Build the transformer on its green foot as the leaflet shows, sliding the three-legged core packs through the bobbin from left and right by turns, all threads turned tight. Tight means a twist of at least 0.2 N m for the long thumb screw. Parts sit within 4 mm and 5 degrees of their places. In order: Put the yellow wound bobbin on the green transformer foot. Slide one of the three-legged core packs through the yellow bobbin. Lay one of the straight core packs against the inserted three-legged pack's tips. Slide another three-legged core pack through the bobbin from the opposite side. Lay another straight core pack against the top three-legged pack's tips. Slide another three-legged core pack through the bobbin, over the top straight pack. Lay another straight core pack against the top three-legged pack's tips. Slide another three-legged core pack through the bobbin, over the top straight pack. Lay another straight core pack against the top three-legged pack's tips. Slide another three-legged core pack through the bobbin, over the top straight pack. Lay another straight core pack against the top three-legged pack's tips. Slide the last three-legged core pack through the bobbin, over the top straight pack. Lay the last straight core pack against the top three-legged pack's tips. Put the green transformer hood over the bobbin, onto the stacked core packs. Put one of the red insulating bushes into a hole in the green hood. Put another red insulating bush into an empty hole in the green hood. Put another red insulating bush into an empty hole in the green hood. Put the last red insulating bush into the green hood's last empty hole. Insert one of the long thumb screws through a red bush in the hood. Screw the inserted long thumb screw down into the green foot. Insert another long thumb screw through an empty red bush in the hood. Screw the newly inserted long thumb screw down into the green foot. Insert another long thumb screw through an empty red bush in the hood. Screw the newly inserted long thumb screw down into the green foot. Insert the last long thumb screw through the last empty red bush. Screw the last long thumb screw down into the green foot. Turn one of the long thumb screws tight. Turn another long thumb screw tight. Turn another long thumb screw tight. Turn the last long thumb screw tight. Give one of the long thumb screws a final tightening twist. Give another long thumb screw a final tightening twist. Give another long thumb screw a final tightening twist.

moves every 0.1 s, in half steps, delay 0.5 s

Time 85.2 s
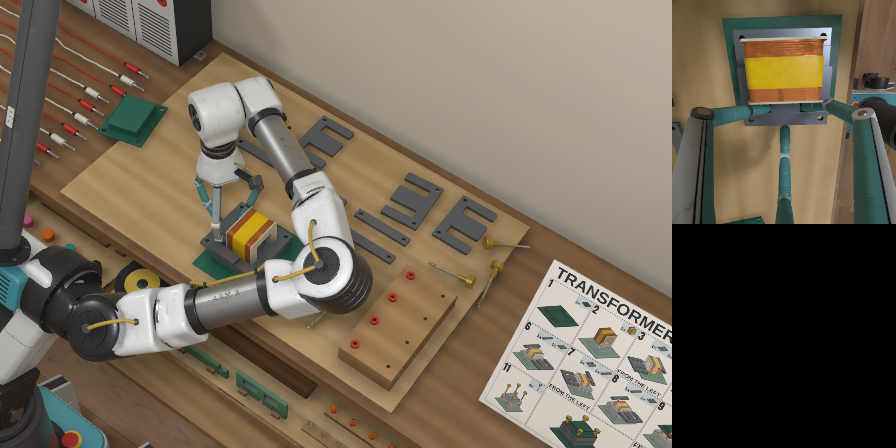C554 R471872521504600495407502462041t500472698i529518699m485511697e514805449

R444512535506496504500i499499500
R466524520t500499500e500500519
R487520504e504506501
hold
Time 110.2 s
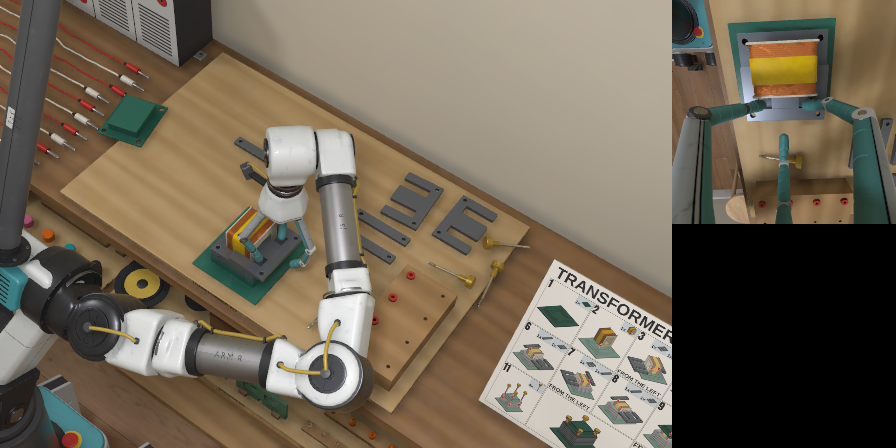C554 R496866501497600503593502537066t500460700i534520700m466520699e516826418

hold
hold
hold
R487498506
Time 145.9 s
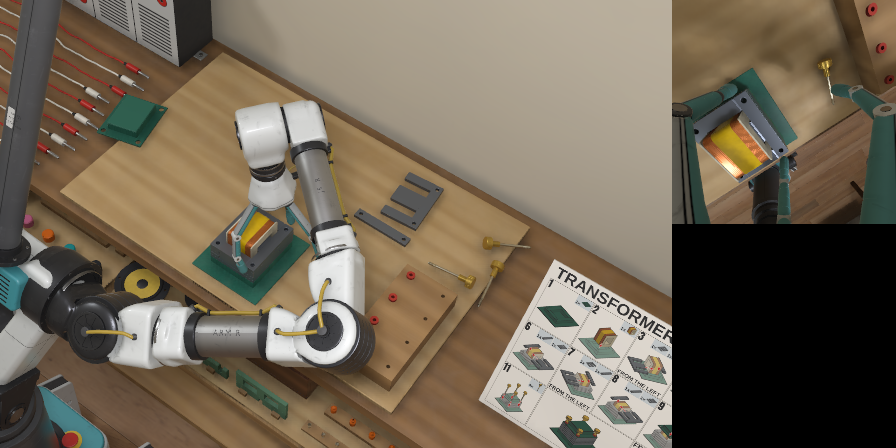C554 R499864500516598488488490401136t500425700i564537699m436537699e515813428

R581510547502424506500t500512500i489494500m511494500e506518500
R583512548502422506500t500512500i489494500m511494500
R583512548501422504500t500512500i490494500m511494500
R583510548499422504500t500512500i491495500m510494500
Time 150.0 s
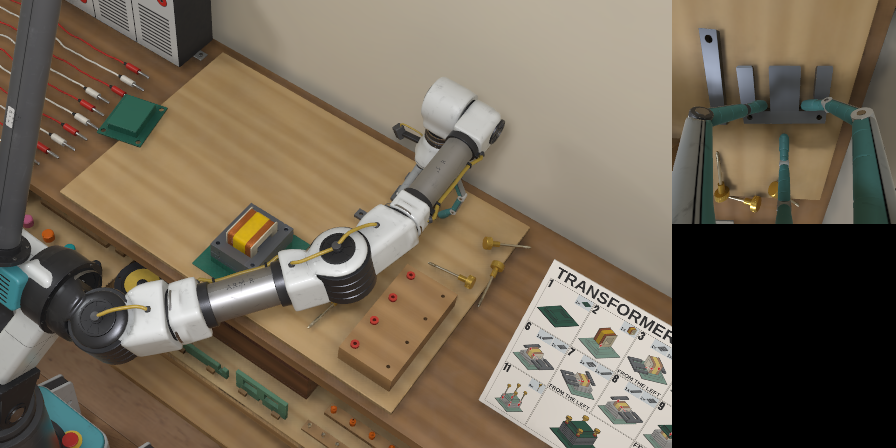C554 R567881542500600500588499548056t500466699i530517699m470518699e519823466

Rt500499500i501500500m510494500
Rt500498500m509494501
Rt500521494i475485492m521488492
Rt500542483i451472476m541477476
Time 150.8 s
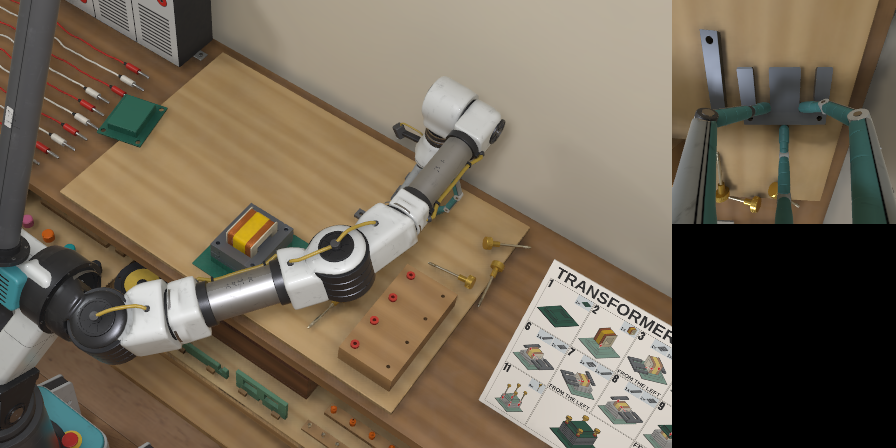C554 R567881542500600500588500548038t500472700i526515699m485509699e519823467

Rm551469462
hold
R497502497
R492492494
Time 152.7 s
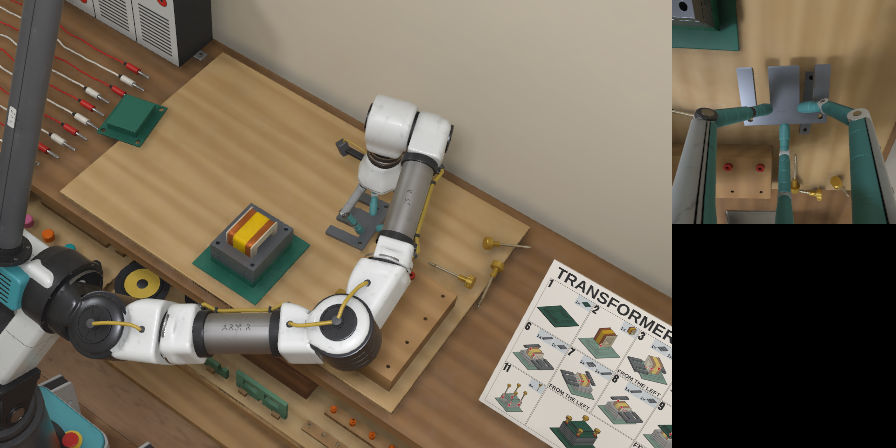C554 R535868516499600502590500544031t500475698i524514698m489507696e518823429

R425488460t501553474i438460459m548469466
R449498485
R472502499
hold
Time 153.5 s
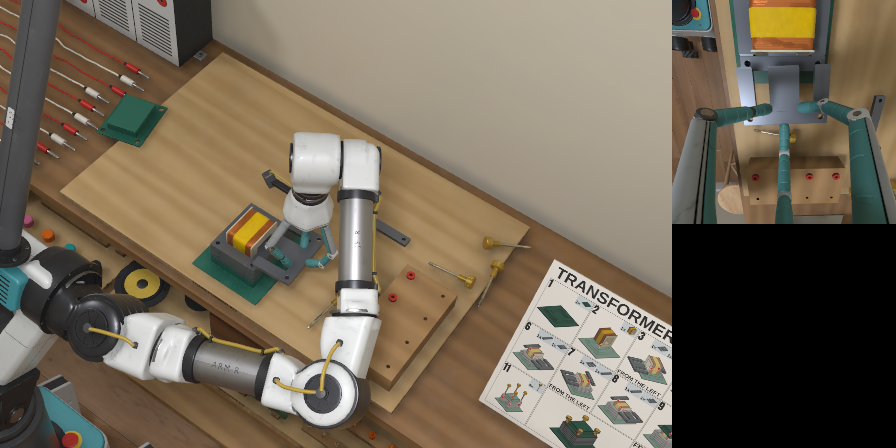C554 R505862495497600504591501541031t500475698i524514698m489507696e515829413

R496498501
R496502501501502502500t501553474m546470468
R497506503
R495506504501504502500
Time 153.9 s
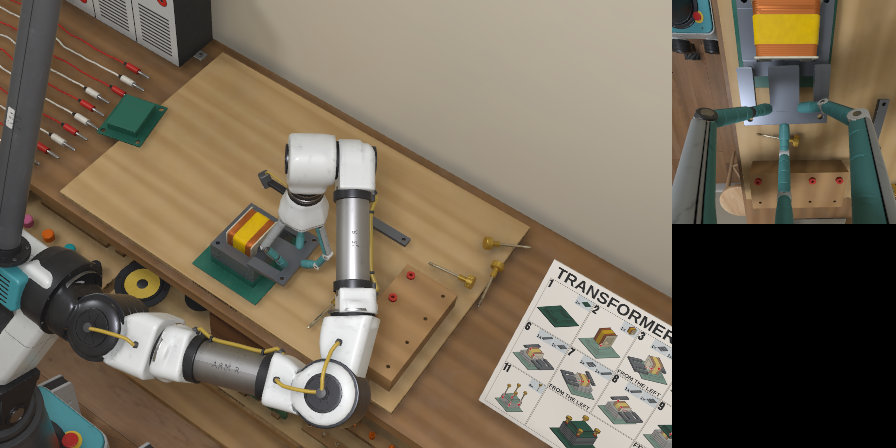C554 R504863495497600504592501540031t500475698i524514698m489507696e515829413

R493506504501504504500
R491504505
R489502506t501554474m545470469
R488498508
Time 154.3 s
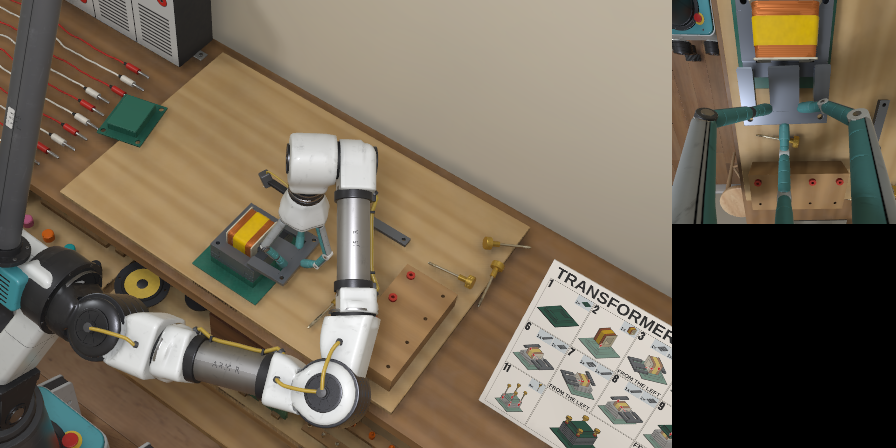C554 R504863495496600504592502540031t500475698i524514698m489507696e515829413

R488496508e498494501
R487494506t501554474i438460458m545471470
hold
hold
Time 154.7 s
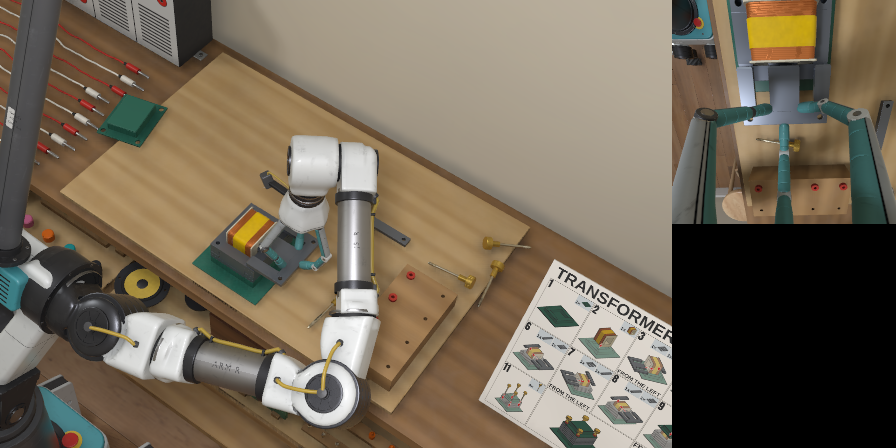C554 R503865496494600504593503538031t500475698i524514698m489507696e515830413

hold
hold
R491496505t501554474m544471471
R482496510502502499500t501554474
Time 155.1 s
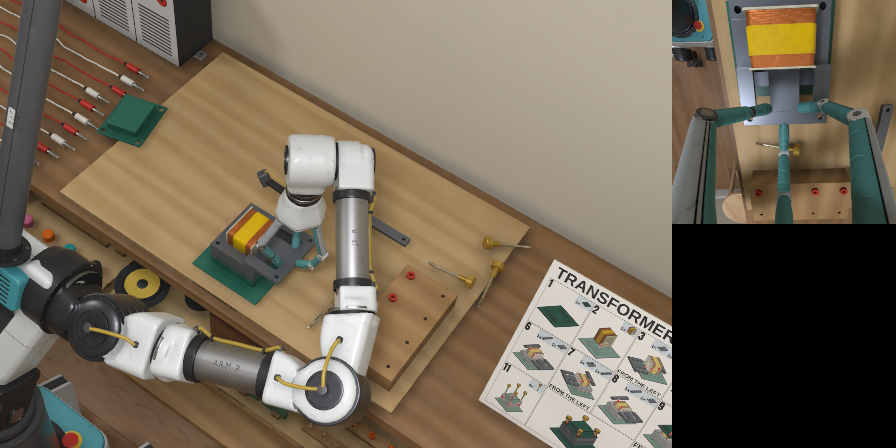C554 R502865498494600505593503538031t500475698i524514698m489507697e515828414

R470496518t501554474i438459457
R461496523t501554474
R465496522t501554474m543471472
R474500517500500500500t501542483i451467473m534478481
R486498509t500515496i482488494m512492495
Rt500499500i501500500m500500501
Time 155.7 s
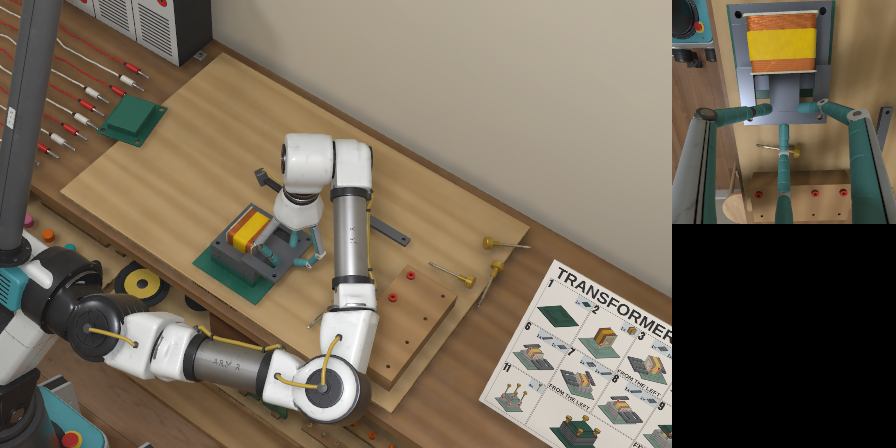C554 R500866499495600505593503537031t500475698i524514698m489507697e515828415

Rt500498500i501500500m499500500
Rt500498500i501500500
R496498501t500499500i501501500m499500499
Rt500497500i503502500m498501500
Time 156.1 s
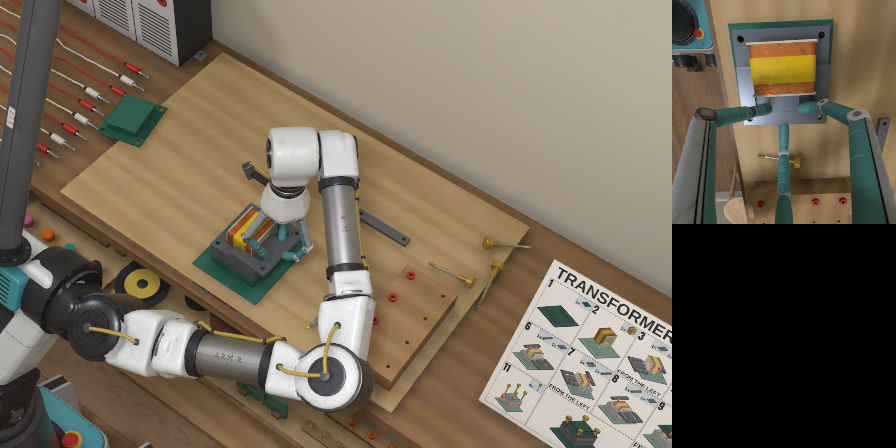C554 R495866502495600505593503537031t500475698i524514698m488507697e516826418

Rt500497500m498501500
Rm498501500
Rt500501500m499500500
R497494499t500502500
R497484499t500502500
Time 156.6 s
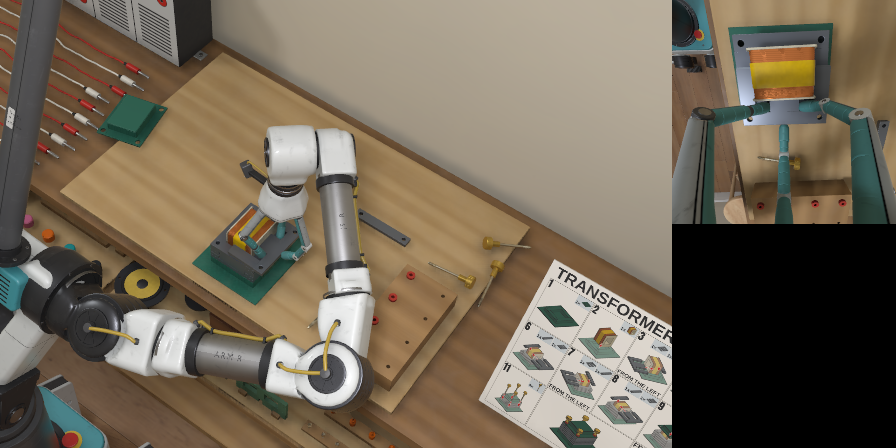C554 R495866503495600505593503537039t500471698i527515699m485509697e516826418

R499472498t500499500i502501500m496503500
R504472494499498496500t500491501i507504501m485509502
R513480489496498495500t500486501i511506501m480512502
R537492473493496492500i508505501
R556500460491496491500i503502500
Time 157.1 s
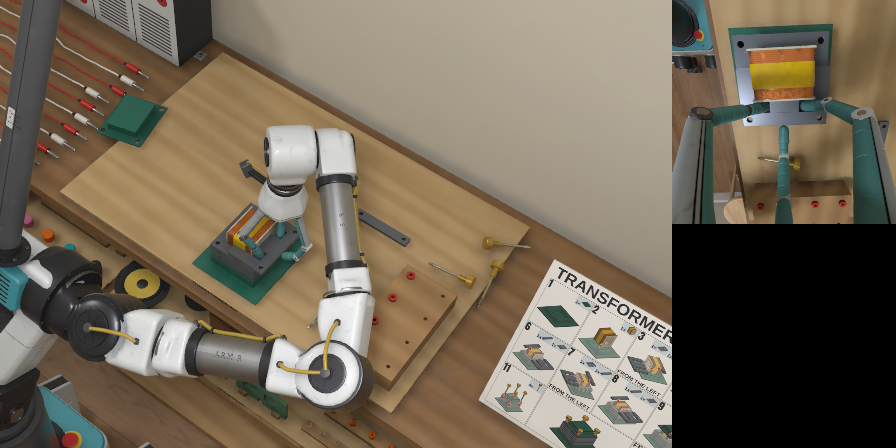C554 R495866503495600505593503537042t500470698i529517699m483509697e516825418

R549514463t500498500m497502500
R525524479e494516477
R504520494499498498500
hold
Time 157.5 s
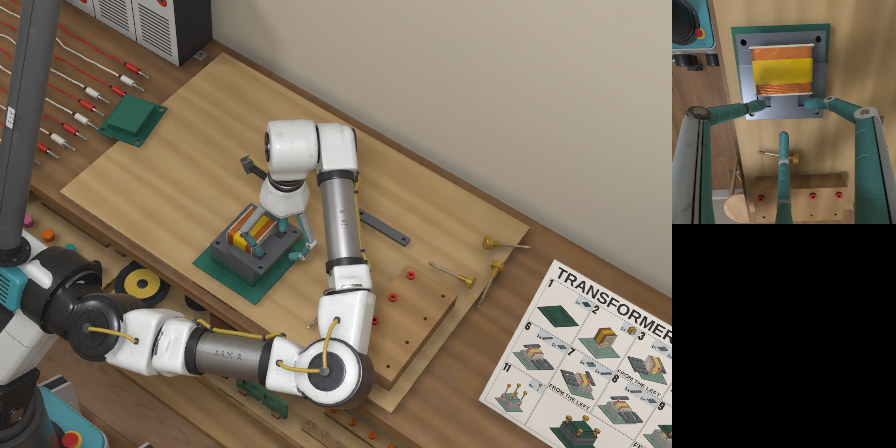C554 R497862501497600504593502538069t500459699i538522700m466519699e516825418

hold
R497498499
hold
R496498499
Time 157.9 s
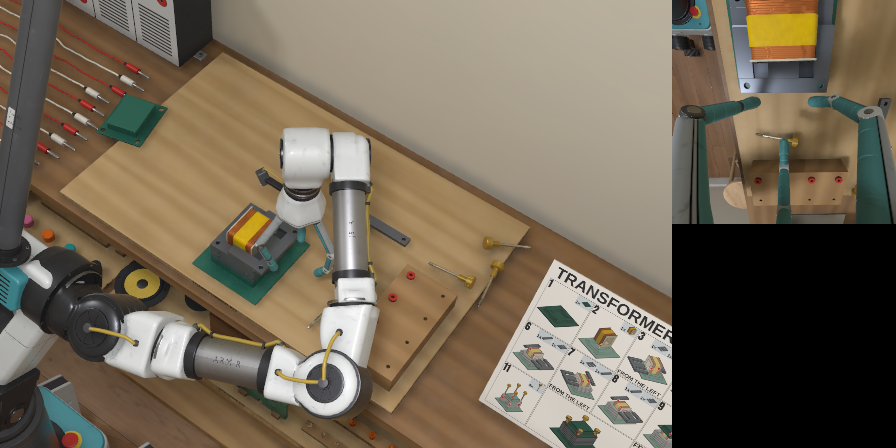C554 R505865496500600500592500539076t500456699i539523700m462522699e515827415

R489496506
R480496511498502501500
R474496517
R471498520500500500500
R474498517i501499500
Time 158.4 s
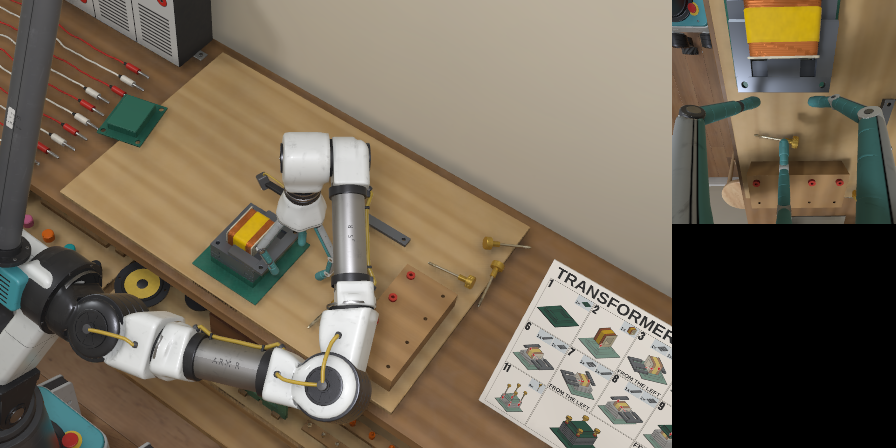C554 R505866496500600500592500540076t500456699i539523700m462522699e515827414

R479498513
hold
Ri501498500
hold
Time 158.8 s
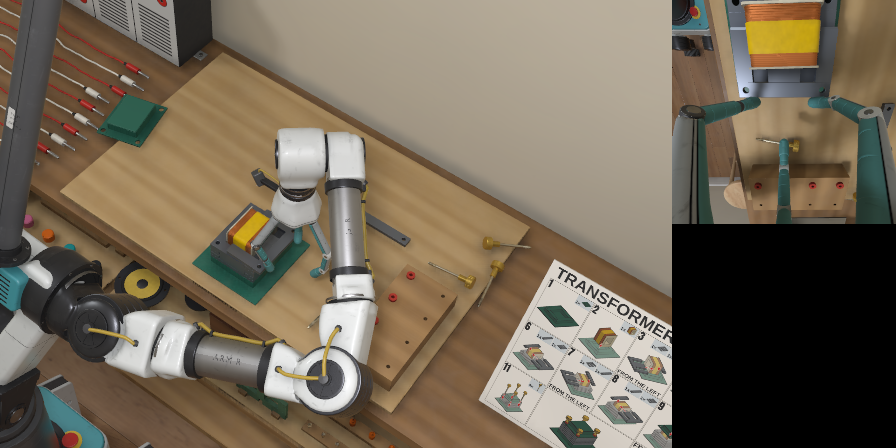C554 R501866498500600500592500539075t500456699i538523700m462522699e516826417

Ri501498500
Ri501499500
R497496499t500496501i503501500m498501500
R503488495t500489500i509504500m493504500
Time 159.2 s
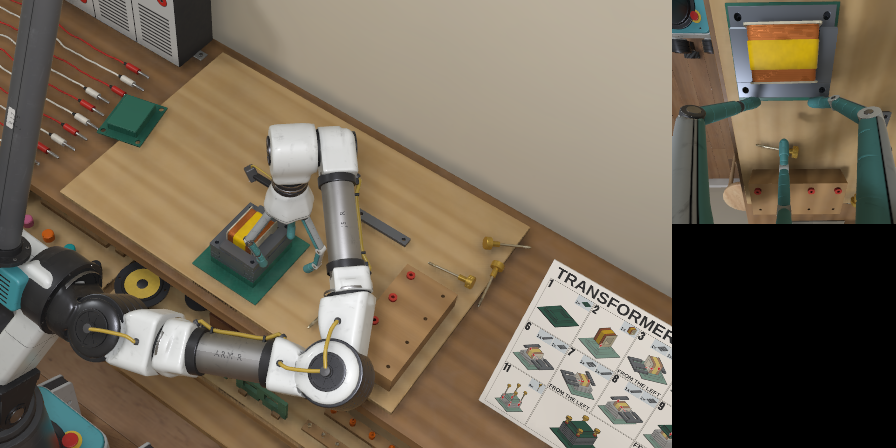C554 R499866500500600500592500540075t500456699i538523700m462522699e516825419

R511480494t500482500i513508500m488507500
R528472508502506499500t500477499i514509500m485508500
R547472527504512499500t500482499i514509500m485509500
R570486551506520498500t500487500i514508500m485509500
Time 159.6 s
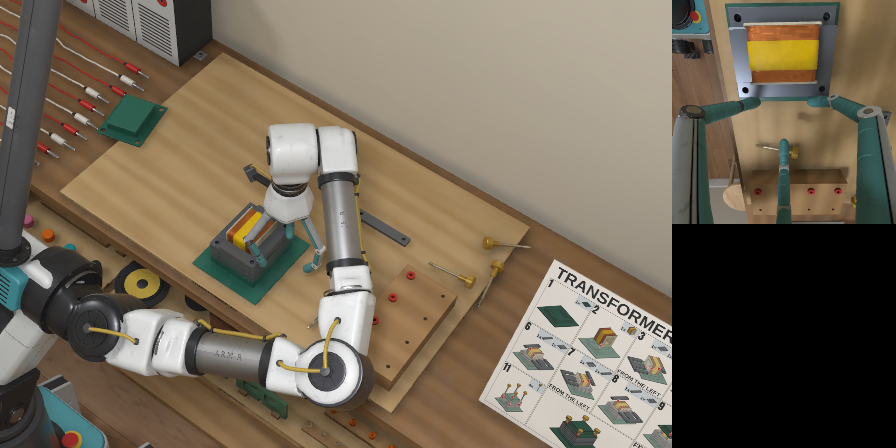C554 R499866500500600500592500540076t500455699i539522700m461522699e516825419

R585500566508526497500t500489501i514508500m486508500e507490527
R596512573509530497500
R601516576511532494500t500497500
R601518576511532494500
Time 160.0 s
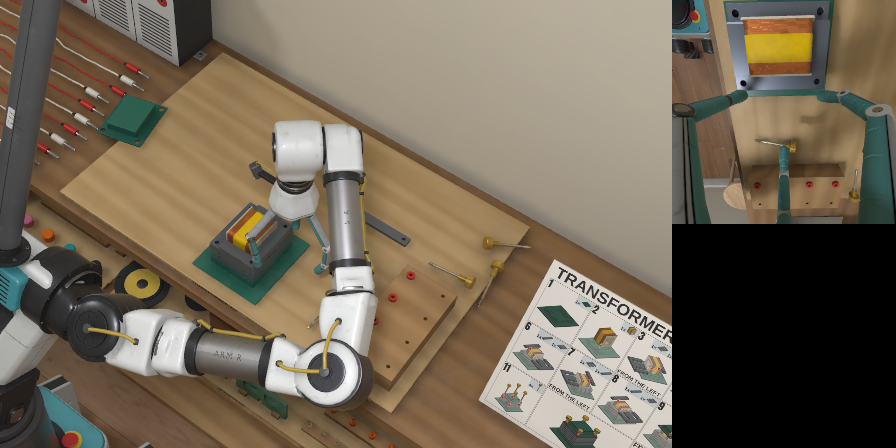C554 R504862501500600501593500537119t500430699i556532700m445532700e516824419

R602516578511532494500
R601516576511530494500e508494550
R599516576510530492500e507490552
R593518570510528492500
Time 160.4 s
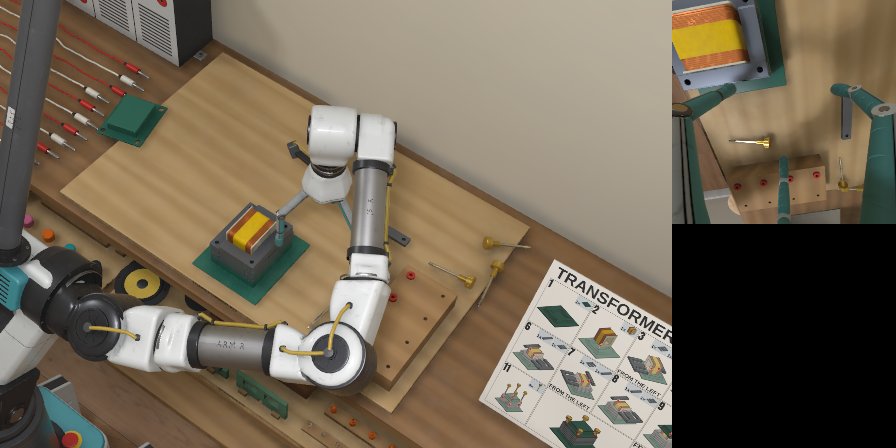C554 R520864513501600505598498521147t500419700i569540700m431540700e517822426

R582522563508526493500
R555526545506518494500
R529526524504510494500
R509516508
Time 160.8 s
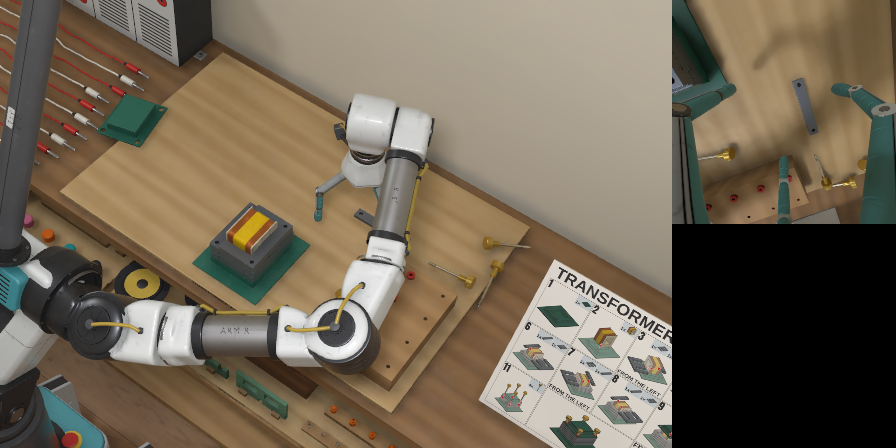C554 R538867527505599510600495502147t500420700i569540700m431540700e519820435

hold
hold
hold
hold
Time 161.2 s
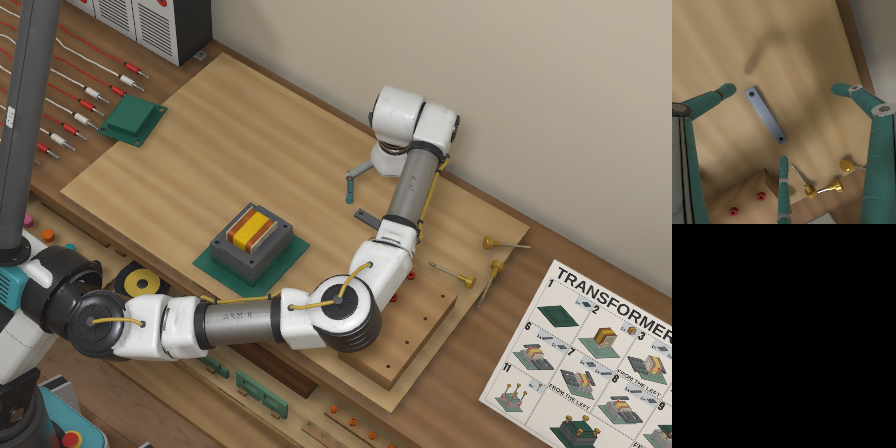C554 R550872536509599513599492490147t500420700i569540700m431540700e520821442

R496504499
R496512499
R496524499500502500500
R498530501
R498530501
R498524501
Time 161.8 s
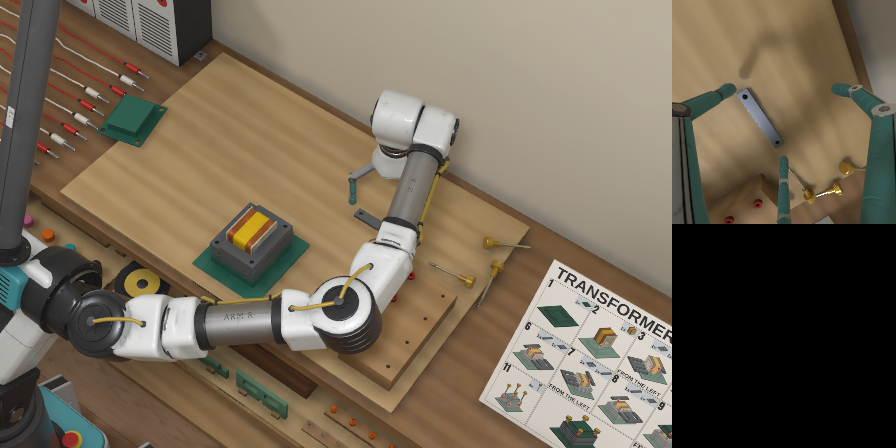C554 R551873536510599514599491489147t500420700i569540700m431540700e520821442

hold
hold
hold
R497500499t500505500i496498500m505497500
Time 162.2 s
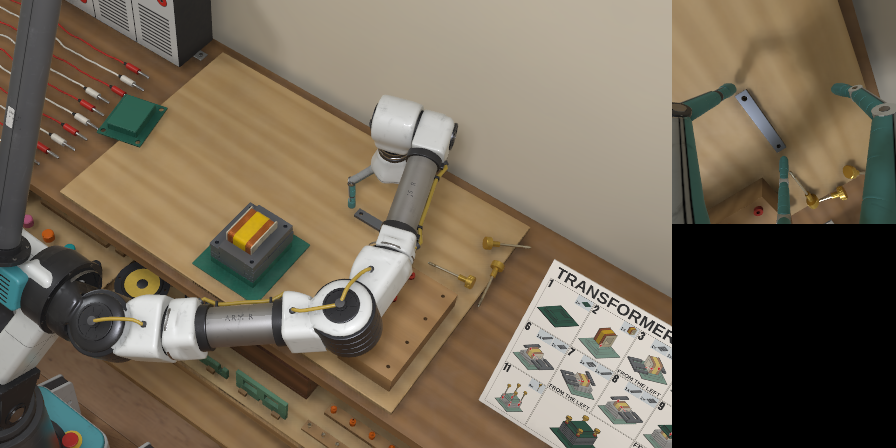C554 R551877536510599514599491489147t500420700i569540700m431540700e520823441

Rt500511500i491495500m510494500
Rt500512500i490495500m511494500
Rt500501500i500501500m502499500
R498498501502500499500t500504501i498499501m506494502
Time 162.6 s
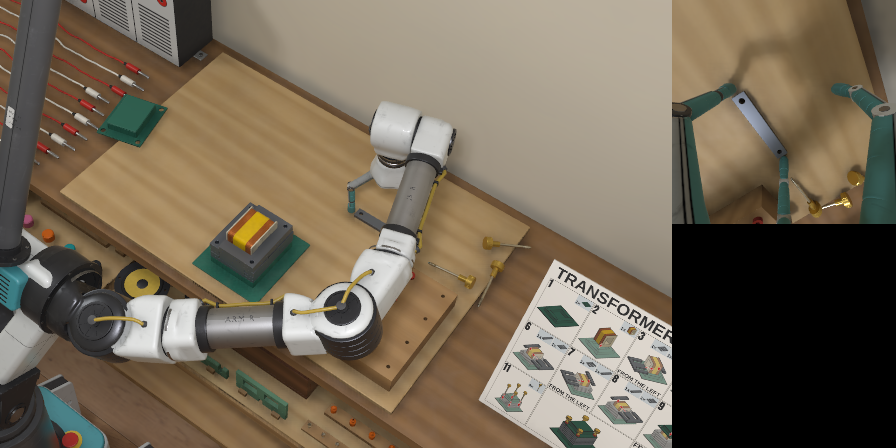C554 R551880536510599513599491489147t500420700i569540700m431540700e521824441

Rt500505501i496497501m508492502
Rt500508501i492495501m510491502
Rt500508501i495497500
hold
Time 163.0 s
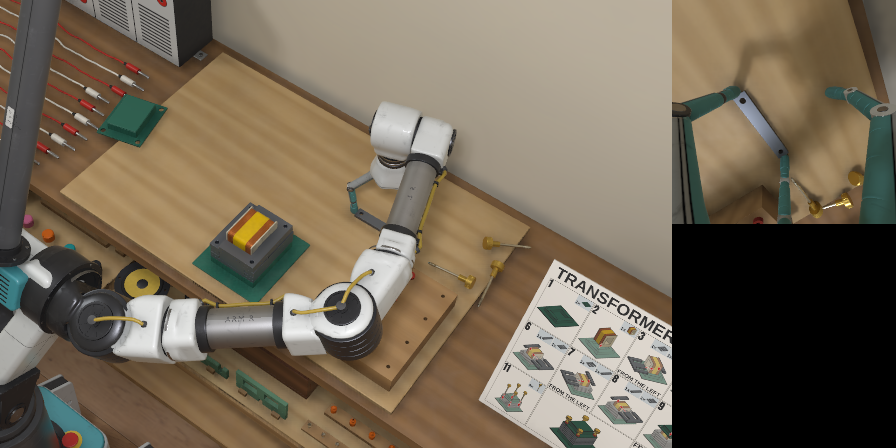C554 R551880536510599513599491489133t500426699i561535700m436539699e521824441

hold
hold
R496484499m509490501
R493466498502498499500
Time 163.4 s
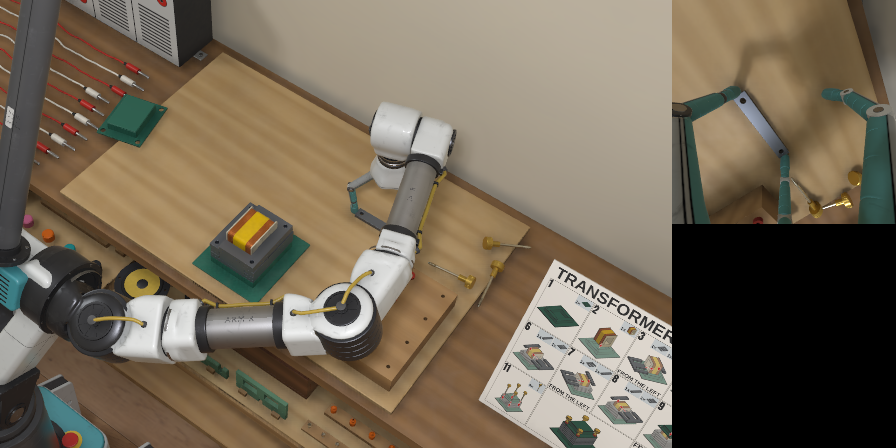C554 R551880536510599514599491488128t500427699i555532701m437539699e521824441

R480432498502492499500e495476504
R466402494500484500500
R449382494500476500500
R436382492500468500500
R417398490500458500500
R396420486500448500500
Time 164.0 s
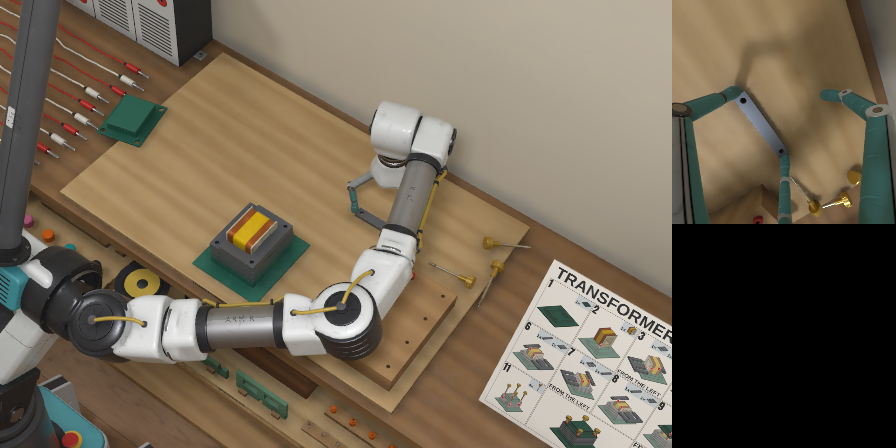C554 R550877536510598514599491489127t500427699i555532701m437539699e520823441

R380450483500438500500e496494480
R370474482500432500500m508489501e497500480
R365490482500430500500e499506479
R363494482500430500500e501508485
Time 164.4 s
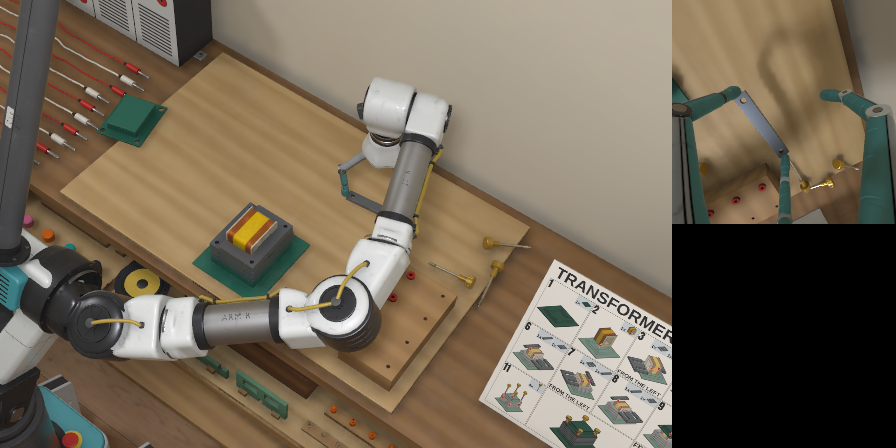C554 R542859535508598516600491504127t500427699i555532701m437539699e518816441

R363496482501430502500e501506491
R364498484501430502500
R364498484501430502500
R364500484501430502500
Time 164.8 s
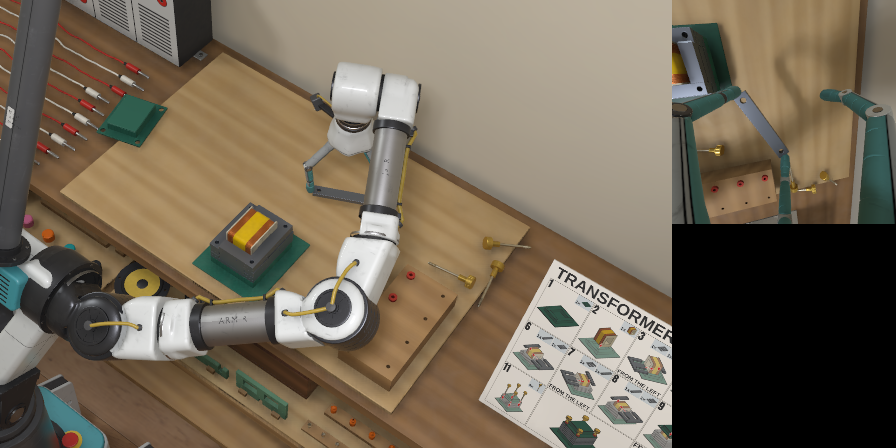C554 R521851533503598518591490540127t500427699i555532701m437538699e518815437

R366506484499430503500
R370518484499432503500e504500524
R386540485499440503500
R406556485501450502500
